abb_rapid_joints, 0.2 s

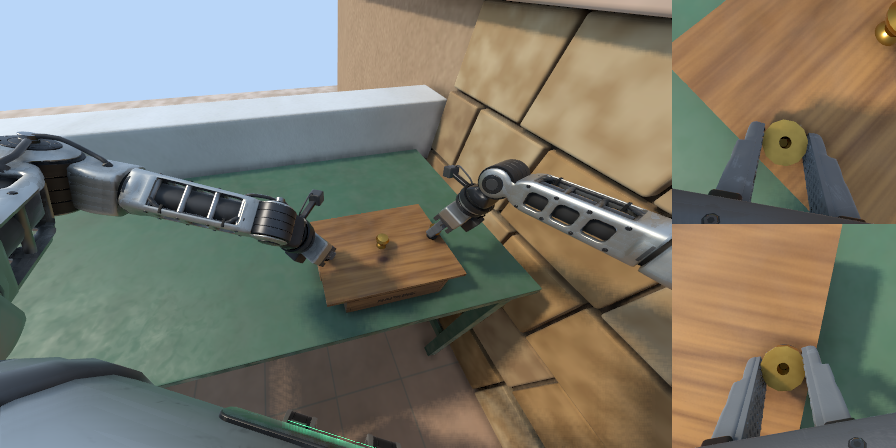R joints 68 36 -81 80 76 -65 -7, 549 -153 101, 20 24 -95, 76 -65 0, 29. L joints 78 48 -109 122 40 -54 62, 418 115 101, 43 -25 -87, -50 -86 0, 31. Torso joints 475. Base. Head 13 48. Camera 117 18 547, 65 15 -74, 22 -97 0
T_ROB_R: MoveAbsJ [68.4,36.5,-80.9,79.8,76.0,-65.0,-7.1], vmax, fine, tool0;
T_ROB_R: g_MoveTo 28.8;
T_ROB_L: MoveAbsJ [78.2,47.8,-108.5,121.8,40.3,-54.2,61.6], vmax, fine, tool0;
T_ROB_L: g_MoveTo 30.9;
Set_torso [475.3];
Set_base [0.0,0.0,0.0];
Set_head [12.9,48.1];

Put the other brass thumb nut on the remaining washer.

T_ROB_R: MoveAbsJ [68.2,36.4,-81.0,79.6,75.9,-64.8,-7.2], vmax, fine, tool0;
T_ROB_R: g_MoveTo 0.0;
T_ROB_L: MoveAbsJ [77.8,47.7,-108.5,121.6,39.8,-54.0,61.7], vmax, fine, tool0;
T_ROB_L: g_MoveTo 20.9;
Set_base [0.1,-0.1,0.0];
Set_head [13.0,48.1];
